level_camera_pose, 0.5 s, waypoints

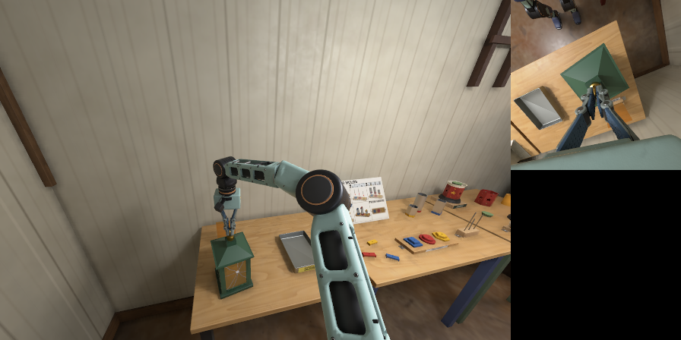R -105 494 560, 0 100 1, -100 0 -6, 5. Base. Camera 785, 0 37 93, 100 0 0
R474624390500600501400500494005 B500500500

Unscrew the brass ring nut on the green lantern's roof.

R474623390500600500413500450046
